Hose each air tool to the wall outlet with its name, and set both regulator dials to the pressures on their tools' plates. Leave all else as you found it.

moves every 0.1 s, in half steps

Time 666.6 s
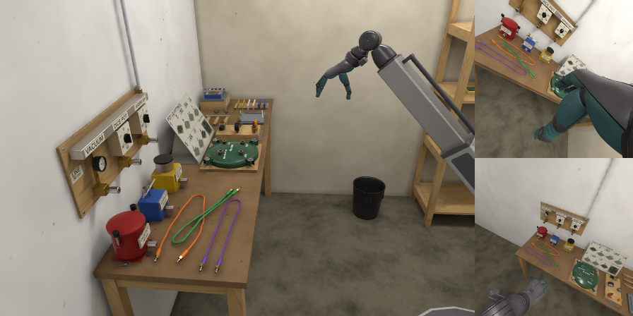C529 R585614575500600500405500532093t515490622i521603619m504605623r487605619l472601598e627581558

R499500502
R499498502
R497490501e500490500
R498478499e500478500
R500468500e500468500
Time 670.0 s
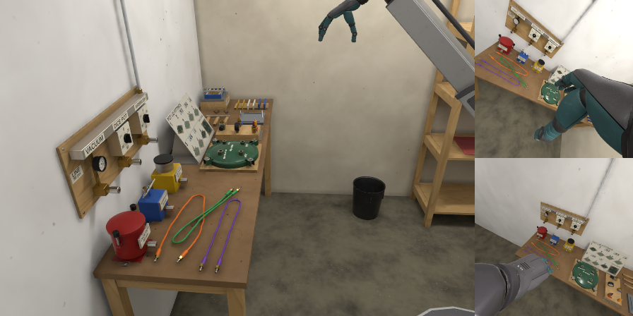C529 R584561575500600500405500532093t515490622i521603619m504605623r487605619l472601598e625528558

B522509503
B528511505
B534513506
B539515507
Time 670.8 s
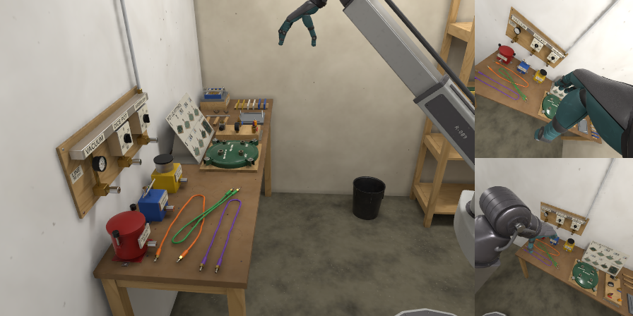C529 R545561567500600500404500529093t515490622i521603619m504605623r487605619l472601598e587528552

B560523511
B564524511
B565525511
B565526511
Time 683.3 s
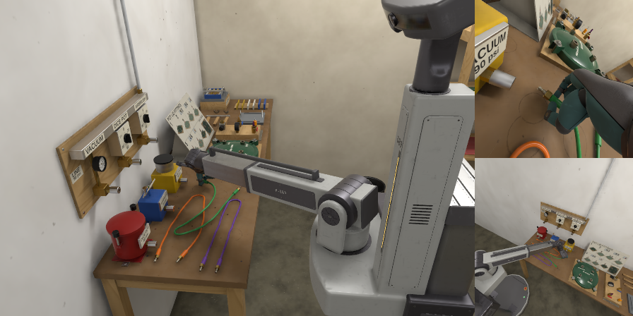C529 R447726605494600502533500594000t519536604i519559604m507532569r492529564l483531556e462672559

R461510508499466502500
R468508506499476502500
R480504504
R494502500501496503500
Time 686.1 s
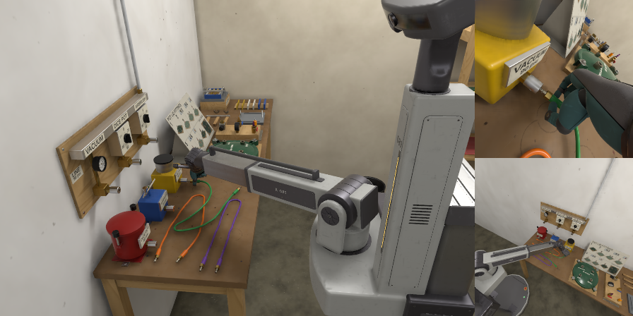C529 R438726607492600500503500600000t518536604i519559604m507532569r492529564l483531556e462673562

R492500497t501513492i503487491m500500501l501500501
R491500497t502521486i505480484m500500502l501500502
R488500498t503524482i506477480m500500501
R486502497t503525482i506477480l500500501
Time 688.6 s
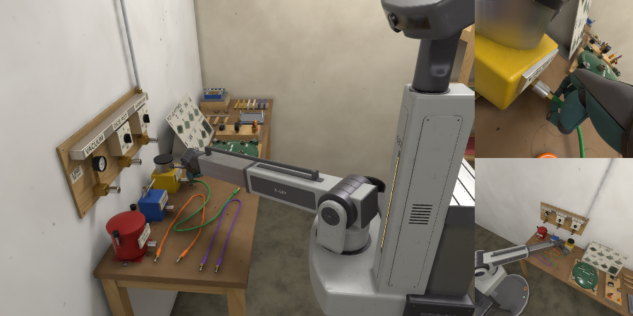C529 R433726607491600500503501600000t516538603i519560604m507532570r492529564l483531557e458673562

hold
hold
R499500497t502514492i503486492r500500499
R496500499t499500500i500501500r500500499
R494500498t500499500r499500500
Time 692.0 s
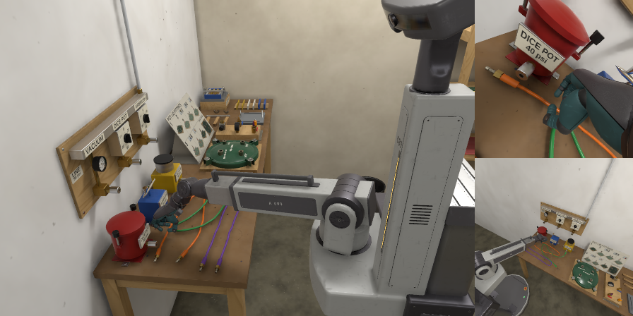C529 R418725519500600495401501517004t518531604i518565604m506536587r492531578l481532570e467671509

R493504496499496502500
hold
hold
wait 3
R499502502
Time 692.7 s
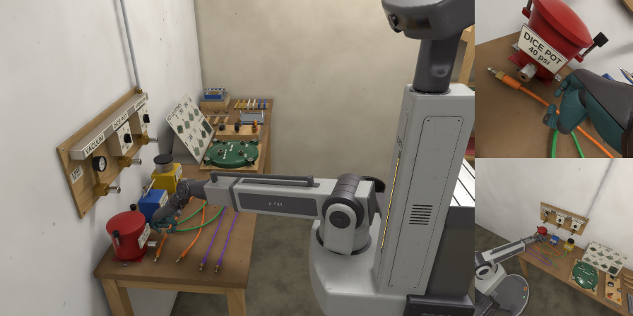C529 R416726518499600495401500514004t518531604i518565604m506536587r492531578l481532570e466672509

hold
R499500502
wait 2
R502514501
R504526499
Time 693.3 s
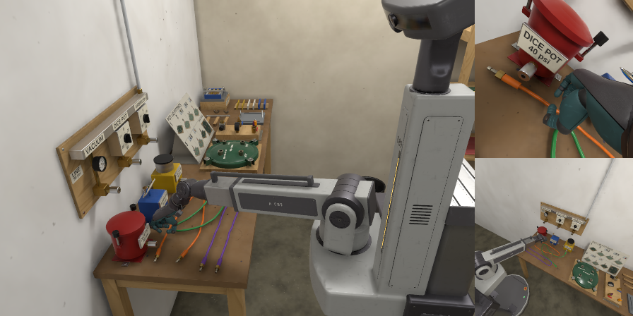C529 R417727518499600495401500514004t518531604i518565604m506536587r492531578l481532570e467673510

R502528501
R500524500
R499518502
R500514500
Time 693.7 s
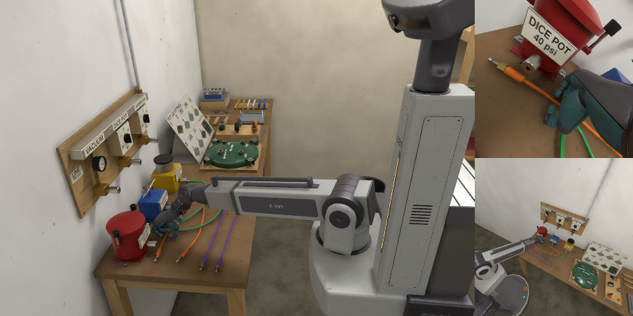C529 R417732518499600495401500514004t518531604i518565604m506536587r492531578l481532570e467677510

hold
Ri500500501
Rt500501501i500499501
Rt500505500i501496500
hold
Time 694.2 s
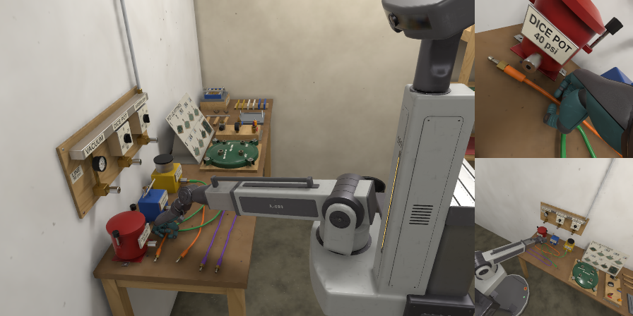C529 R417733518499600495401500514001t518533604i519562604m506536587r492531578l481532570e467677510

Rt500504500i501496500
Ri500496500
Ri500496500
Rt500502500i500496499
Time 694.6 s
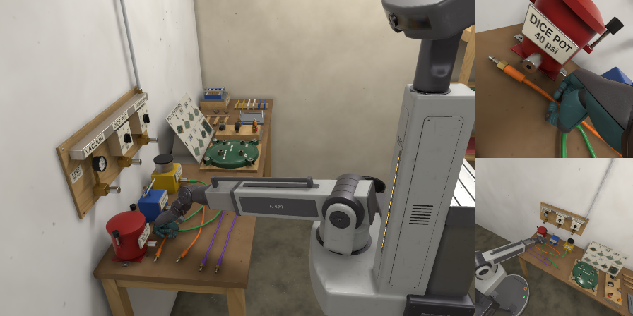C529 R417733518499600495401500514000t518536603i519558604m506536587r492531578l481532570e467677510

R497504501t500503500i501496499
Rt500503501i501496499
Rt500504501i501496499
Rt500501500i500498499
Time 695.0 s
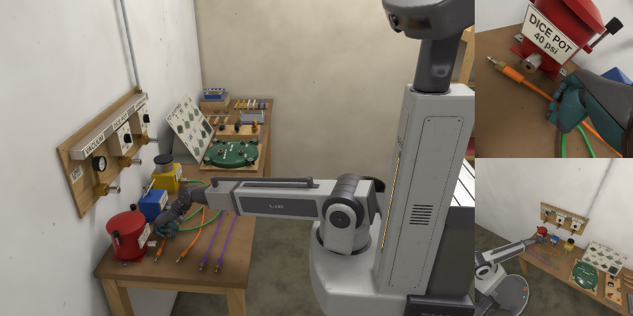C529 R417733518499600495401500514000t518538604i520557604m506536587r492531578l481532570e467677510

Rt500505497i500494496m500499497r500499497l501500498
Rt501508495i502491494m500498496r500499496l502499496
Rt501510495i502490494m500498496r500499496
Rt501509495m501498496r500499496l502499496
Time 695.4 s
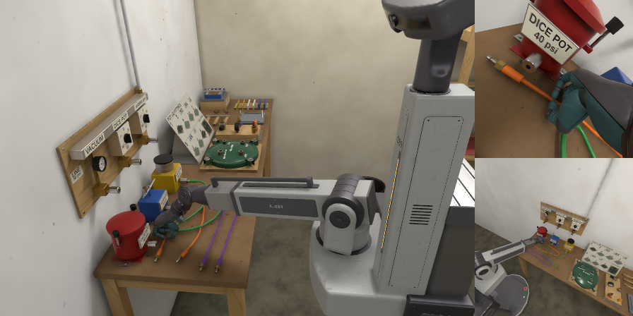C529 R417733518499600495401500514000t519538603i524556604m506535583r492531575l483531567e467677510

R500504500m501498496r500499496l502499496
Rm501499496r500499496
Rm500499496r500499496l501499496
Rm500499496r500499496l501499496
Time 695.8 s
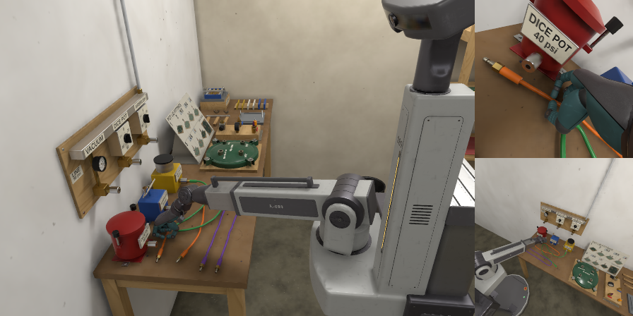C529 R417733519499600495401500514000t520538603i525556604m507533578r492529571l484530562e467677510

Rm500499496r500499496
Rm500499496r500499496l500500498
Rm500499496r500499496
Rm500500496r500500496l500501499
Rl500501499
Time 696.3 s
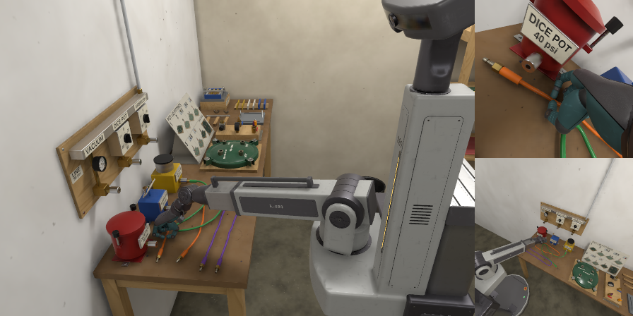C529 R417733518499600495401500514000t520538603i525556604m507532573r492528567l483530558e467677510

R501502498m500501498
R505494491m500500498r499500497l500501499
R512486483501498498500
R524482472500492500500t499510495m500500499
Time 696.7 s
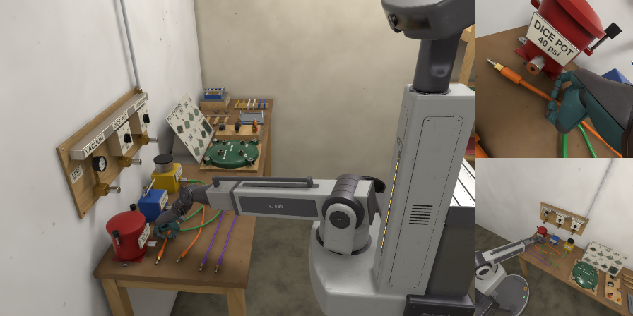C529 R419731516499600495401500513000t520538603i525556604m507532570r492528564l483531556e468676508

R534486461500486500500l501500501
R541490455500482500500r500501499
R541496455498482499500
R534510463498484499500
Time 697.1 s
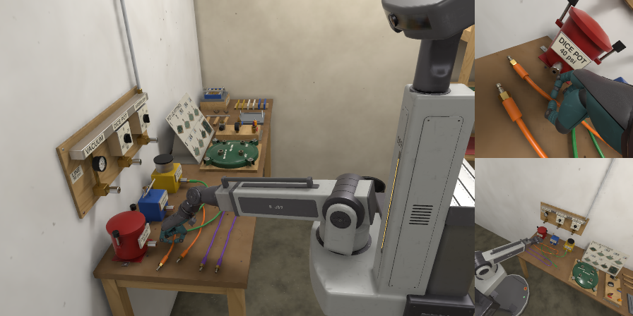C529 R428729506500600495400500500000t520538604i525556604m507532570r492529564l483531556e477674502

R523518474500490500500
R512514489500494500500t499506497i496494495m500500504r500500502l501500503
Rt498498500i495503499m500502509r500501506l500501507
R499502502499500497500t498492502i495509501m499502513r500500509l500501512
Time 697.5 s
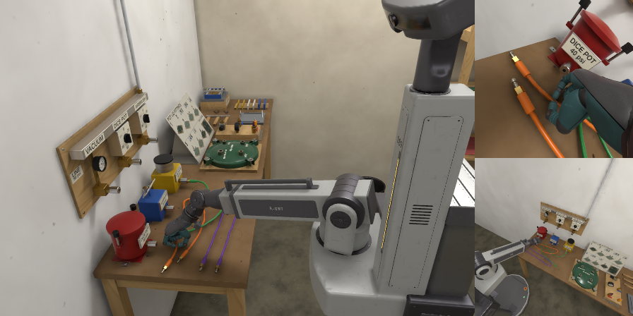C529 R430732504500600495400500496000t518537604i520558604m507533575r492529568l483531560e480676500

R497500501t499490500i497510501m499502512r499502510
Ri497508501m499503508l500501507
Rt500497499i499503500m500502505r499501503l500500504
Rr500501502l500501502
Rl500501502
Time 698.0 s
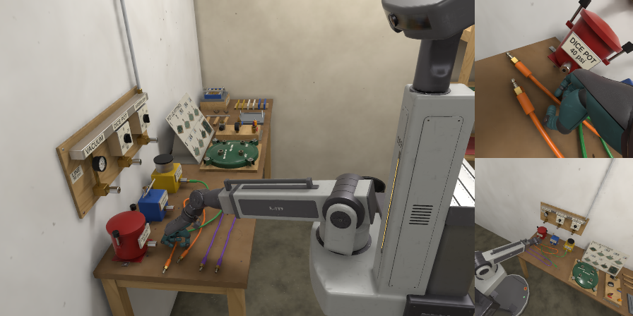C529 R430732504501600495400500497007t518529604i518567605m506536587r491531578l482532570e479676501

hold
Rl500500501
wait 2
R500484500
R497468495500504500500t500503499i500497499m500500499r500499498l501500500
R491460478502510501500t500501500i500499500m500501500r500500499l500500501
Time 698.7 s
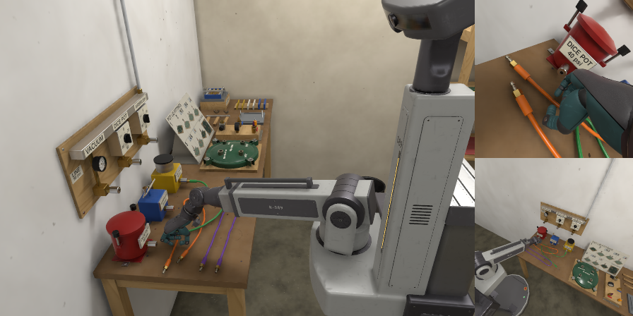C529 R430729504500600495400500497007t518529604i518567605m506536587r491532579l482532570e479673500

R483464456502516501500t500502500i500498500l500500501
R481484432504524499500t500505499i501495498m500499497r500499497l501500498
R483506418504528499500t500499500i500499500m500500501r500500499l500501500
R486518423504526501500t500499500m500500501
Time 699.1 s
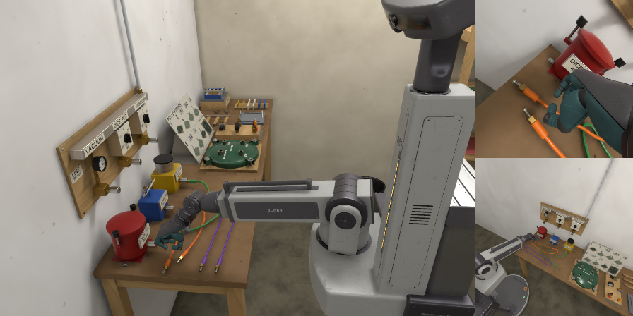C529 R427724490500600498401500514001t518533603i519562604m506536585r492531577l482532569e478669484

R487520439502520501500t500498501r500500501
R492516455503514499500
R498510470503510499500
R501506485500506500500
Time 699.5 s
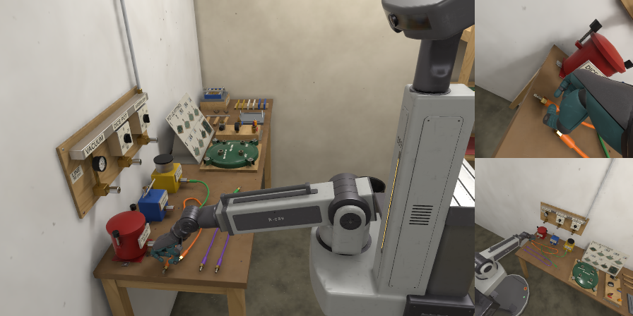C529 R425728480500600500403500526004t518531604i518564605m506536587r492531578l481533570e476672472

hold
hold
hold
hold
R501508503500502500500
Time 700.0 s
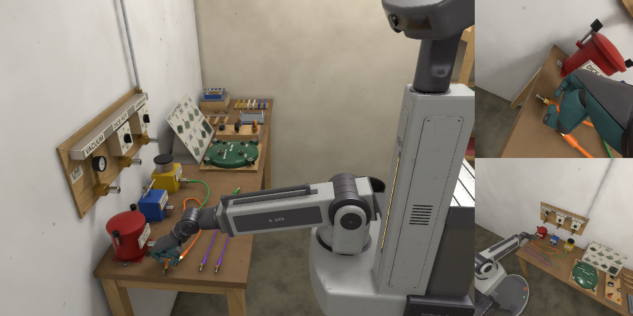C529 R425728479500600500404500527004t518531604i518564605m506536587r492531578l481533570e477672472

R501518504500504500500
R501522504
R499522504
R499518502
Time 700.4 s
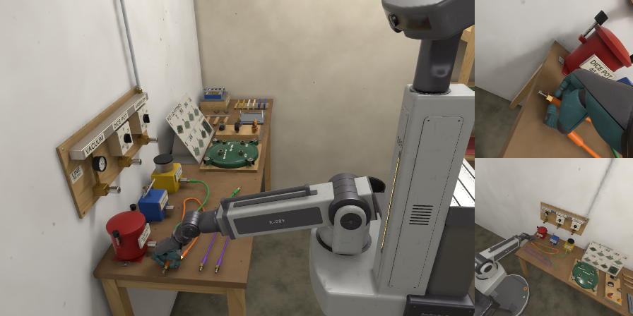C529 R425732480500600500404500529004t518531604i518564605m506536587r492531578l481533570e477676472

R499514502
R500512500
Rt500503501i500498501
Rt500504501i500497501
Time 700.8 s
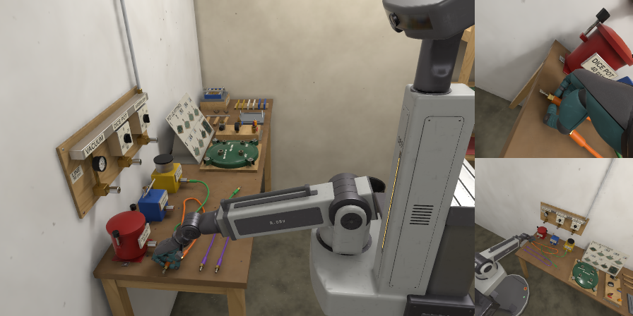C529 R425733480499600500404499529004t518531603i518564603m506536587r492531578l481533570e477676472

hold
Rt500504501i500497501
Ri500497501
Rt501502499i501497499m500500499r500500499
Rt502512493i503487493m500499496r500499496l501499498
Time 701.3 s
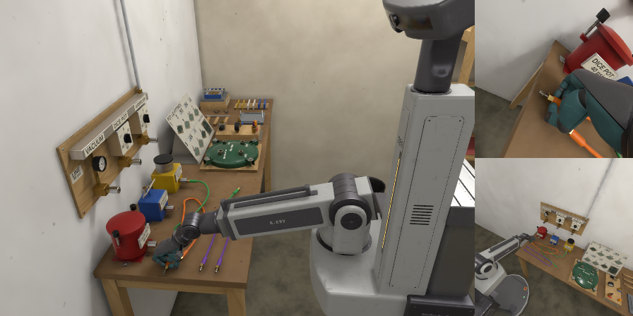C529 R425733480500600500404500529000t517535603i519561603m506536587r492531578l481533570e477676472

Rt503521486i505480485m500498496l502499496
Rt503523485i503479484m500498496r500499496
Rt504524486i501479485m500498496r500499496l502500496
Rt504523487i503481487m500498496r500499496l501499496
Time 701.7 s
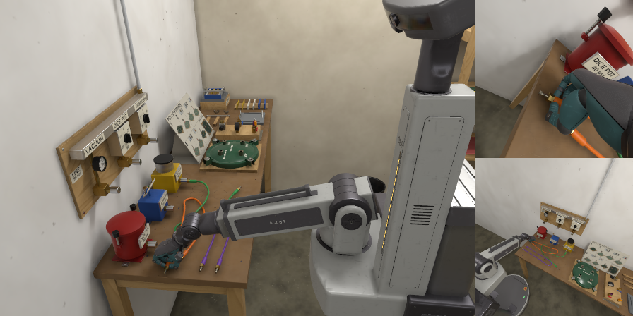C529 R426733479500600500404500529000t517537602i520558601m506534582r492530574l483532566e477677472

Rt504522488m500499496r500499496
Rt504520488i503482488m500499496r500499496l501499496
Rt504518489i503484489m500499496r500499496l501500496
Rt504517490i503485491m500499496r500499496l501500496
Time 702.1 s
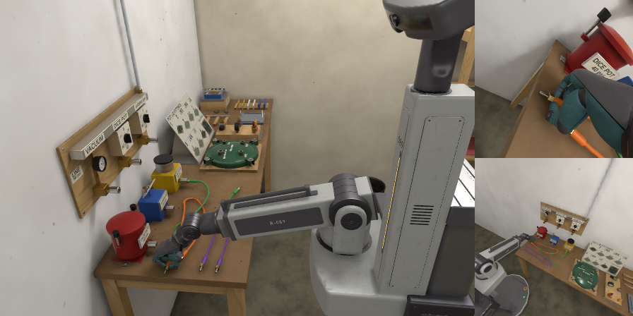C529 R426733479500600500404500529000t517537602i520558602m507533577r492529570l483531561e477676472

R497500503500502500500t503515492i502486492m500499496r500499496
R495488503500506500500i502487492m500499496r500500496l500500498
R494478504500512500500t503514491i503487492m500500496
R497472509500522500500t503513492i502487493r500500497
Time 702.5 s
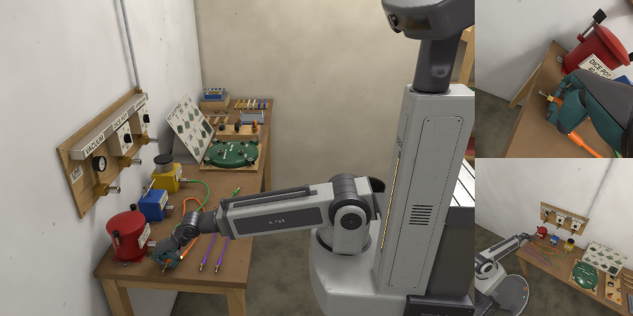C529 R425731480500600500406500533000t517537604i520559603m507532572r492528566l483531557e476674471

R500474513500534500500t503512492i502489493m500501498r500500497
R506482519500544500500t501511493i502489494
R513488523500552500500t501511494i502490494
R519488525500556500500t501510494
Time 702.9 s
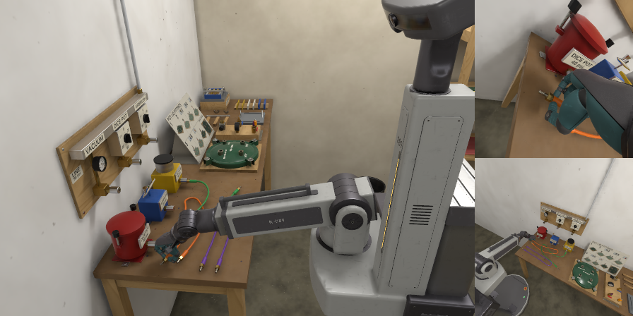C529 R427726484500600500420500560000t518537603i519559604m507533570r492528564l483531557e475671467

R517490525501556498500
R513494525501556498500i500490494
R508498526501556498500
R508500528500556500500
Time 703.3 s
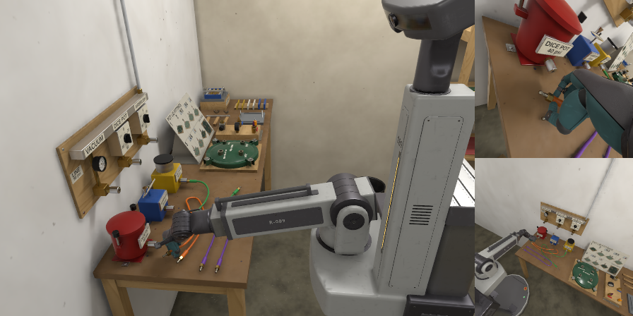C529 R430725489500600500452500588000t518537603i519560604m507533570r492528564l483531557e471670465

R505504529500556500500
R501508530499558497500
R491510527499554497500
R480510521501548498500
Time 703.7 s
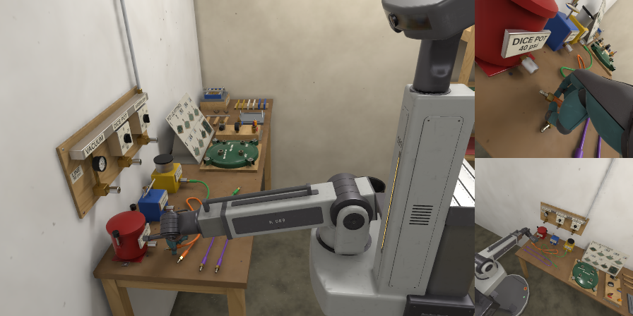C529 R430726495499600500492500600000t518537603i519560604m507533570r492528564l483531557e461671466

R475510513501538498500
R472508508501528498500
R480506504501516498500
R491502503500506500500
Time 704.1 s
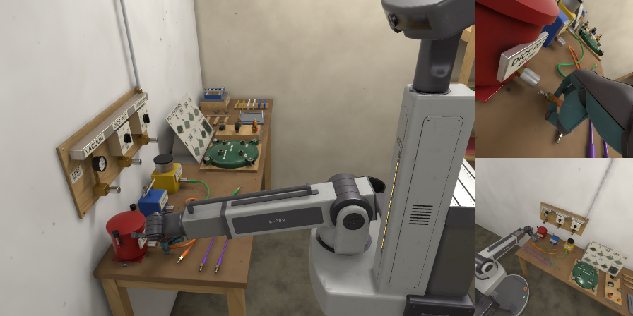C529 R425727496500600500513500599000t518537603i519560604m507533570r492528564l483531557e450673466

hold
hold
hold
hold
